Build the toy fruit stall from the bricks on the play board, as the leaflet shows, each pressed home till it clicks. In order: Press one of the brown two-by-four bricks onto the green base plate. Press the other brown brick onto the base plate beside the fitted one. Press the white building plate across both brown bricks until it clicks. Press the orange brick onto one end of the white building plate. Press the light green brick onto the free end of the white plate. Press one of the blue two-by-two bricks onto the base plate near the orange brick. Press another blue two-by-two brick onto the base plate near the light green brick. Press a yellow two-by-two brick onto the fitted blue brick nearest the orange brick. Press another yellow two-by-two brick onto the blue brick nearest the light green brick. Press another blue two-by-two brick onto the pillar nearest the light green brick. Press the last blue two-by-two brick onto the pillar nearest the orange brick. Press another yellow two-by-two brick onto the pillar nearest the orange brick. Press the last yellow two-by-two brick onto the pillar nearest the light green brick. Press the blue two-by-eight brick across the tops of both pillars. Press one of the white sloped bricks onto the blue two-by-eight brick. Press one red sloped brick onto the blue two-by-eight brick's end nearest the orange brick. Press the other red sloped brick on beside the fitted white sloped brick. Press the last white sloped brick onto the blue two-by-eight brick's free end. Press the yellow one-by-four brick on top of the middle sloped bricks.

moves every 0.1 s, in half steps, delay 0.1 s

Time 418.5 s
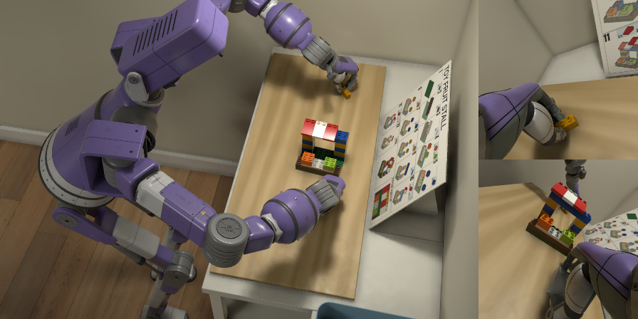C552 R539872502503600506541494591027t516517607i516575608m506544570r490540562e474806433 L562867606500600500411500454010t514466624i521442626m506440625r490457555e480790632

Rm500500497r500500497
R498506500i502489496m500500497r500500497 Lt505473489i499517493m499511496
hold
Rm500500497r500501498
R500504502
R500488504
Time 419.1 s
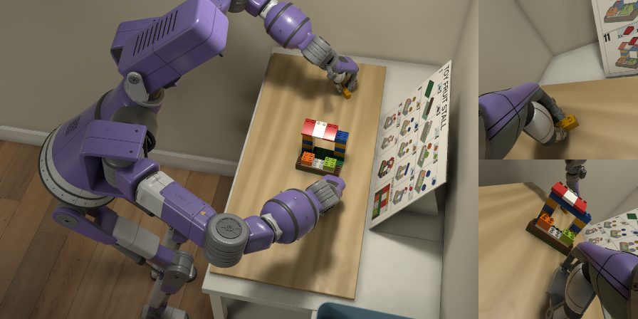C552 R539872502503600505541494591027t516518607i516575608m506545566r490541558e474806433 L562867606500600500411500454010t514466624i523442626m505440625r490457555e480790632

R503466508m500500497r500501499e502476500
R507438520500498500500
R512422535
R515412547498496500500r500501499
R520412553498496500500e527456538
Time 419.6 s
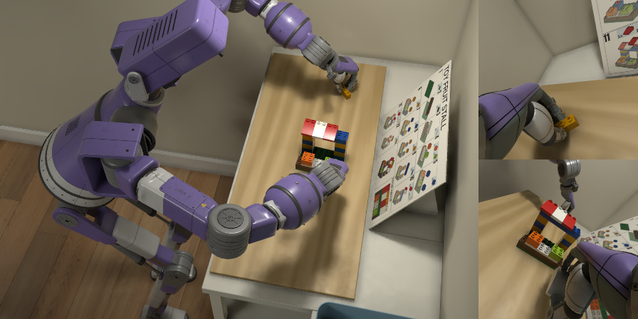C552 R541858507503600505539494592027t517518608i517575608m506545563r490542557e476799435 L562867606500600500411500454010t514466624i523442626m505440625r490457555e480790632

R522414563500496500500e529456548
R525422569500494500500e532462560
R529440580e535468576
R530464586498496498500
R527494578498496498500
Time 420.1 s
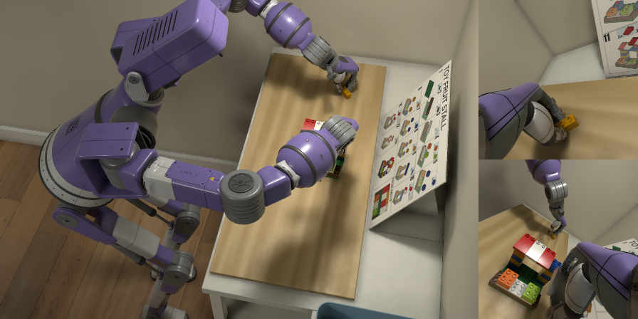C552 R548838527503600504535495593027t517518608i517575608m506545563r490543556e485789450 L562867606500600500411500454010t514466624i523442626m505440625r490457555e480790632

R522518563500496500500
R515528539
R507532520
R502522506500500498500
hold
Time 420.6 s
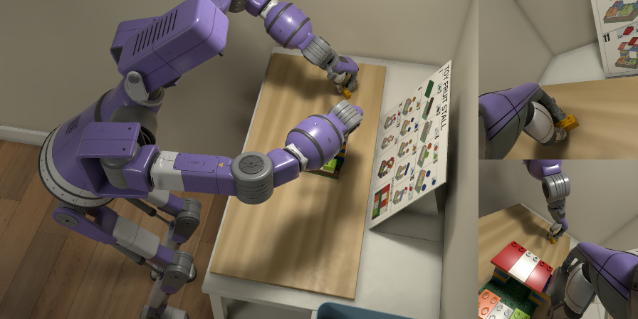C552 R553843539502600504533496594027t517518608i517575608m506545563r490543556e490792466 L562867606500600500411500454010t514466624i523442626m505441625r490457555e481790632

hold
hold
R496504502494502500500
R492510503488504499500
R492512503490504499500
